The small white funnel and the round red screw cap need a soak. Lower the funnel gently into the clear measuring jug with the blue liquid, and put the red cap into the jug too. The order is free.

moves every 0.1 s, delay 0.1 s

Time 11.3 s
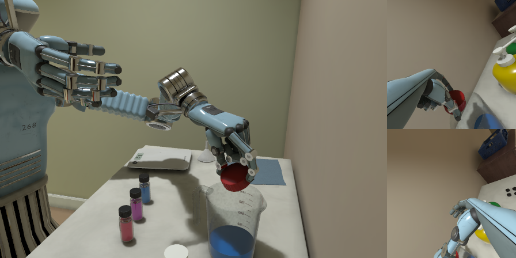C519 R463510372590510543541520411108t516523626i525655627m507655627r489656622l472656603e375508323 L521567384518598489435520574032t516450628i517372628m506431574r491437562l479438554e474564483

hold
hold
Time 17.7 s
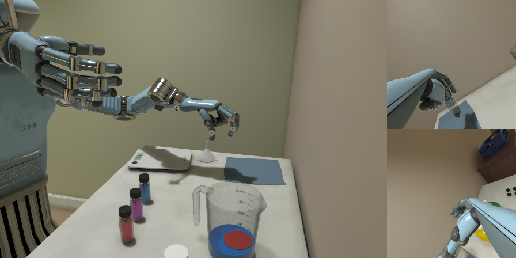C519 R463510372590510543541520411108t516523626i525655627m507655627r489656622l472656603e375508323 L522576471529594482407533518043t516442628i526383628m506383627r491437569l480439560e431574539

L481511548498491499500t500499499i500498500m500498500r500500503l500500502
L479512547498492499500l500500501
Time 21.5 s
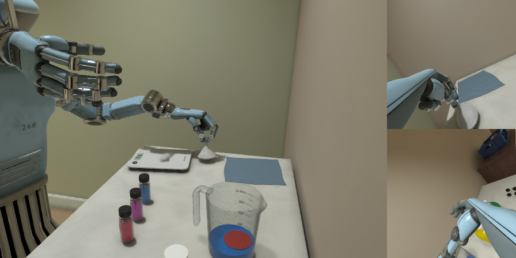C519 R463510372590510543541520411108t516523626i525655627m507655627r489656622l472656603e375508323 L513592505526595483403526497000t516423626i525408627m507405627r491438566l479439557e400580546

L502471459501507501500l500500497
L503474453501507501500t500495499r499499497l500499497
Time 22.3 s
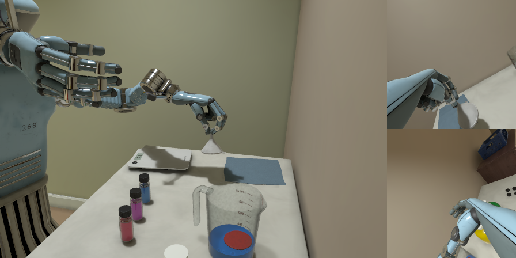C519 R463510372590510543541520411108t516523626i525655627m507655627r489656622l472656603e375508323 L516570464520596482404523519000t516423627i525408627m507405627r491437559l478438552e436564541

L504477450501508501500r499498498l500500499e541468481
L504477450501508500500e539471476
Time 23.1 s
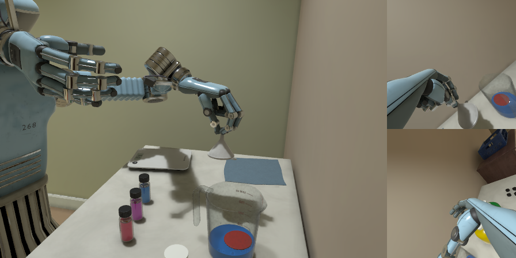C519 R463510372590510543541520411108t516523626i525655627m507655627r489656622l472656603e375508323 L519557422513598485411518541000t516423627i525408627m507405627r490435558l478437551e465550516

L503501442503511500500
L503502443503511501500
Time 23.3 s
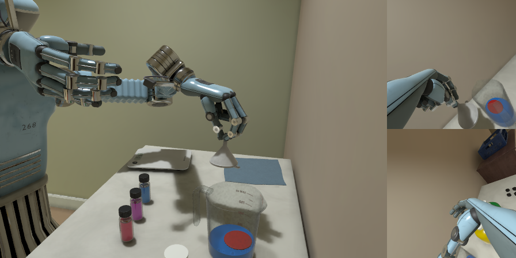C519 R463510372590510543540520411108t516523626i525655627m507655627r489656622l472656603e375507323 L520557407511599487415516550000t516423627i525408627m507405627r490435558l478437551e473551500

L503502445503510500500
L503502450502509500500e509504456
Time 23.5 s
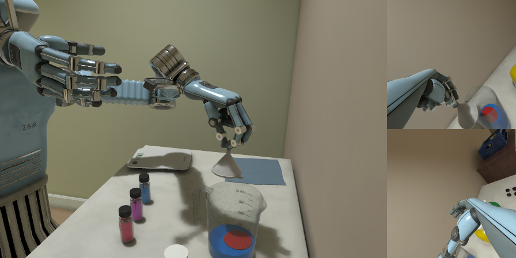C519 R463510372590510543541520411108t516523626i525655627m507655627r489656622l472656603e375507323 L521557396509599489418514556000t516423627i525408627m507405627r490435558l478437551e476550490

L502501461502508500500
L500501473501506500500
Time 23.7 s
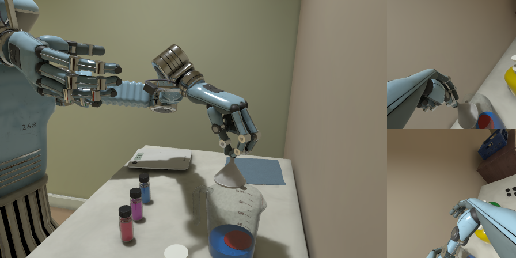C519 R463510372590510543541520411108t516523626i525655627m507655627r489656622l472656603e375507323 L521557387508599491422512561000t516423627i525408627m507405627r490435558l478437551e477551482

L499501486
L499501495499501499500l501500500
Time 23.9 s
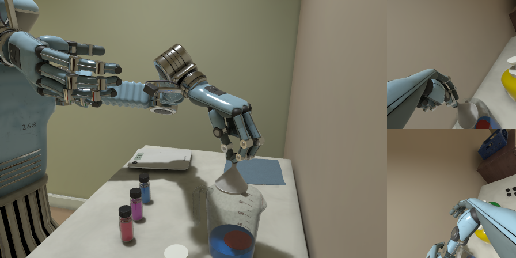C519 R463510372590510543541520411108t516523626i525655627m507655627r489656622l472656603e375507323 L521557384508599491423512563000t516423627i525408627m507405627r490435558l478437551e478550479

Lt500496498r500500501l501500501
Lr500501502
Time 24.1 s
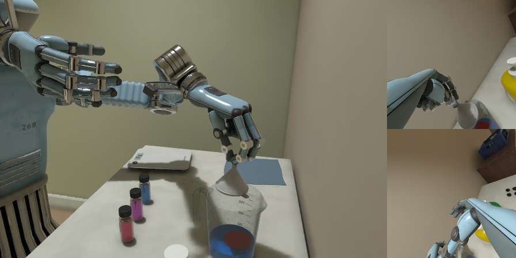C519 R463510372590510543541520411108t516523626i525655627m507655627r489656622l472656603e375508323 L521557383509599491423512563000t516423627i525408627m507405627r490435558l478437551e477551479

L500501500r500501503l502501502
L500508500
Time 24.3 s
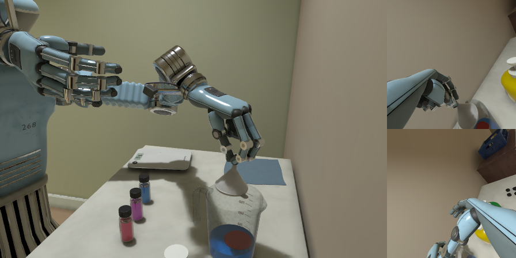C519 R463510372590510543541520411108t516523626i525655627m507655627r489656622l472656603e375508323 L521558383509599491423513563000t516423626i525408627m507405627r490436559l478438552e477551479

L499516500
L499525500
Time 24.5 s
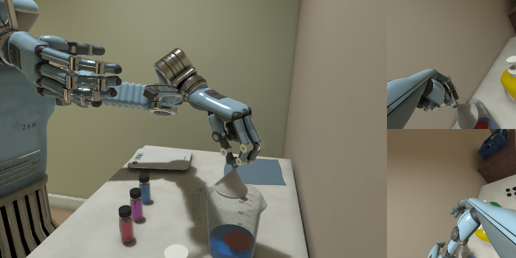C519 R463510372590510543541520411108t516523626i525655627m507655627r489656622l472656603e375508323 L521561383509599491423513563000t516423626i525408627m507405627r490436561l479438553e477553480

L500532500
L500534500
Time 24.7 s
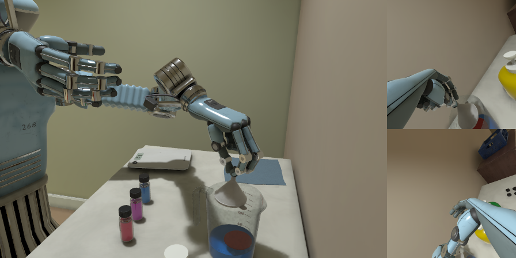C519 R463510372590510543541520411108t516523626i525655627m507655627r489656622l472656603e375508323 L521566383509599491423513563000t516423626i525408627m507405627r490436561l479438553e477554481

L499534500
L499533500e494520503
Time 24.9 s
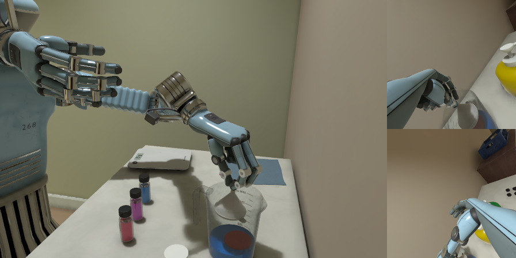C519 R463510372590510543541520411108t516523626i525655627m507655627r489656622l472656603e375508323 L521574384509599491423513563000t516423626i525408627m507405627r490436561l479438553e476558482

L499530500
L499523500
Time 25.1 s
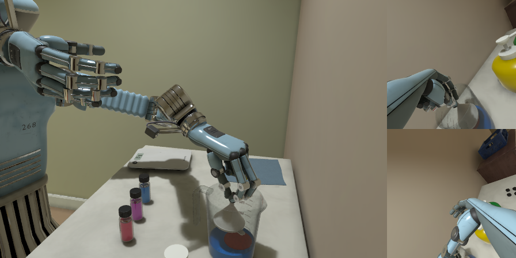C519 R463510372590510543541520411108t516523626i525655627m507655627r489656622l472656603e375508323 L521581383508599491423513563000t516423626i525408627m507405627r490436561l479438553e474562483

L499515500
L500511500
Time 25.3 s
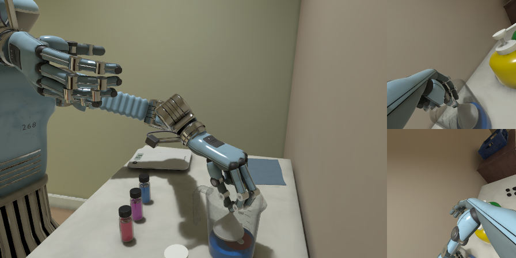C519 R463510372590510543541520411108t516523626i525655627m507655627r489656622l472656603e375508323 L521585383509599490423513563000t516423626i525408627m507405627r490436561l479438553e473565484

L500510500
hold
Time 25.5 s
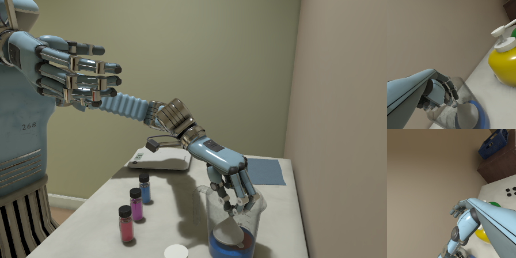C519 R463510372590510543541520411108t516523626i525655627m507655627r489656622l472656603e375508323 L521588383509599491423513563000t516423626i525408627m507405627r490436561l479438553e473566484

hold
hold
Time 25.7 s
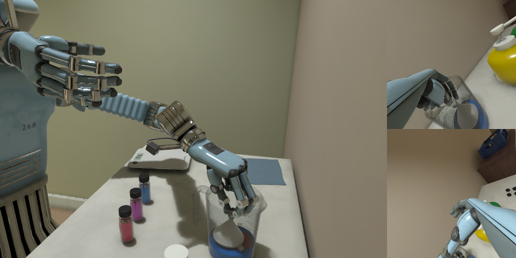C519 R463510372590510543541520411108t516523626i525655627m507655627r489656622l472656603e375508323 L521589383509599491423513563000t516423626i525408627m507405627r490436561l479438553e473567484

hold
hold
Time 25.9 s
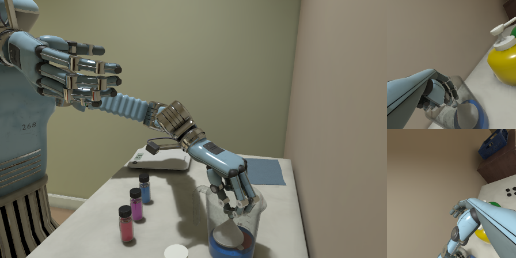C519 R463510372590510543541520411108t516523626i525655627m507655627r489656622l472656603e375508323 L521588383509599491423513563000t516423626i525408627m507405627r490436561l479438553e473567484

hold
L500499501
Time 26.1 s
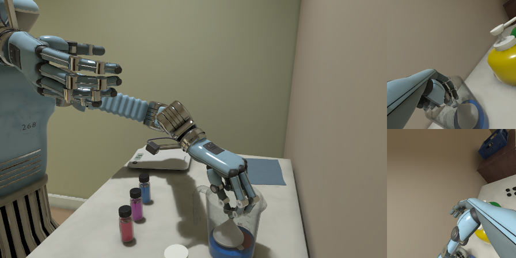C519 R463510372590510543541520411108t516523626i525655627m507655627r489656622l472656603e375508323 L521588383509599491423513563000t516423626i525408627m507405627r490436561l479438553e473567484

hold
hold
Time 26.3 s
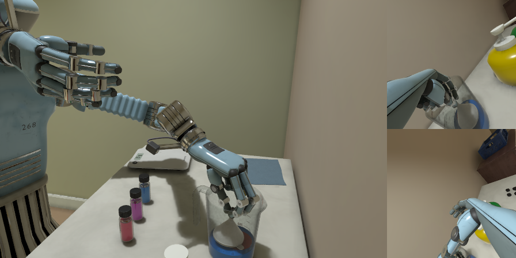C519 R463510372590510543541520411108t516523626i525655627m507655627r489656622l472656603e375508323 L521588383509599491423513563000t516423626i525408627m507405627r490436561l479438553e473567484

hold
Lt500498500i500501500m500501500l501500500
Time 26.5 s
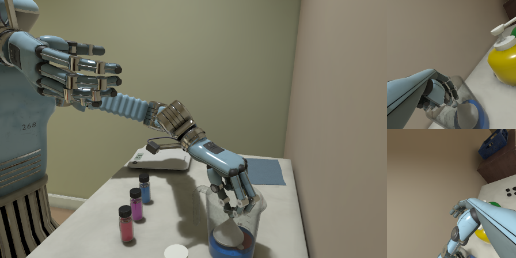C519 R463510372590510543541520411108t516523626i525655627m507655627r489656622l472656603e375508323 L521588383509599491423513563000t516423626i525408627m507405627r490436561l479438553e473567484

Lt500501500i500501500m500501500l500500501
Lt500502499i500498500m500498500l500500499
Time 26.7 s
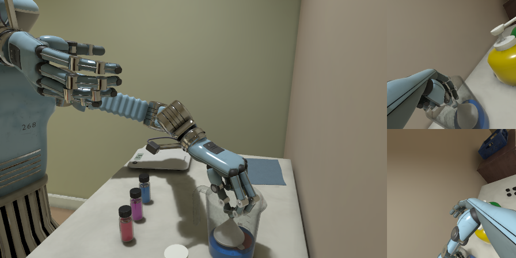C519 R463510372590510543541520411108t516523626i525655627m507655627r489656622l472656603e375508323 L521588383509599491423513563001t516424627i526408628m507405628r490436561l479438554e473567484

Lt500507500i500495500m500495500l500500499
Lt500502500l501500500
